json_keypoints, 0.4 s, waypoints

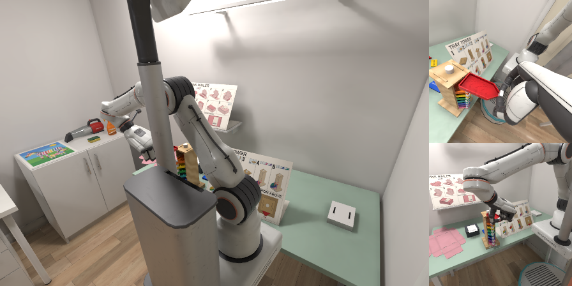R 107 492 1098, 24 3 -97, 19 -98 2, 3, tips 24 49 154, 26 82 156, 9 64 89, -15 60 80, -31 59 73. Base. Camera -332 -283 1561, 66 62 -42, 66 -75 -5
{"arm": {"points": [77.3, 489.1, 1214.1, 104.4, 503.8, 1097.6, 108.9, 480.9, 1098.1], "thumb": [24.4, 48.7, 153.8], "index": [25.5, 82.4, 156.3], "middle": [9.2, 64.4, 89.3], "ring": [-14.7, 60.5, 79.8], "little": [-31.3, 59.0, 72.6]}, "base": [0.0, 0.0, 0.000]}

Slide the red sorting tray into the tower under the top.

{"arm": {"points": [77.4, 507.9, 1170.6, 104.8, 517.9, 1053.8, 105.6, 497.9, 1054.0], "thumb": [25.8, 62.5, 147.6], "index": [27.8, 68.5, 149.0], "middle": [9.2, 64.5, 89.3], "ring": [-15.0, 60.9, 79.5], "little": [-30.6, 58.9, 72.5]}, "base": [-0.2, 0.9, 0.000]}
